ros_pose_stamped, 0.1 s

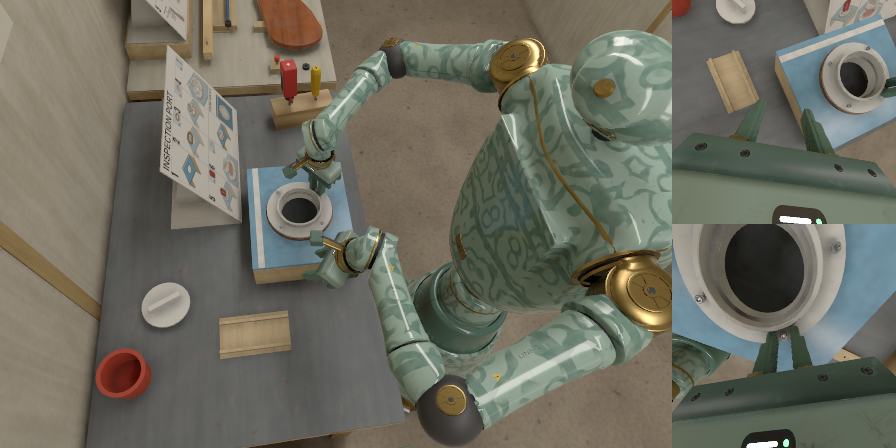R 439 -254 126, 0 0 -100, 65 -76 0, 17. L 477 2 213, 47 -30 -83, -56 -83 -2, 50. Base. Camera 547 392 1091, -13 -48 -87, -99 14 7
right_pose: {position: {x: 0.4389, y: -0.2542, z: 0.1263}, orientation: {x: 0.938, y: 0.347, z: 0.001, w: 0.002}}
right_gripper: {position: 0.0168}
left_pose: {position: {x: 0.4771, y: 0.0023, z: 0.2127}, orientation: {x: 0.913, y: -0.284, z: 0.282, w: 0.076}}
left_gripper: {position: 0.0496}
base: {forward: 0.0000, left: 0.0000, turn_left: 0.000}

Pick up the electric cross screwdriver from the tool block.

right_pose: {position: {x: 0.4385, y: -0.2537, z: 0.1288}, orientation: {x: 0.938, y: 0.347, z: 0.001, w: 0.002}}
right_gripper: {position: 0.0228}
left_pose: {position: {x: 0.4770, y: 0.0024, z: 0.2129}, orientation: {x: 0.913, y: -0.284, z: 0.282, w: 0.076}}
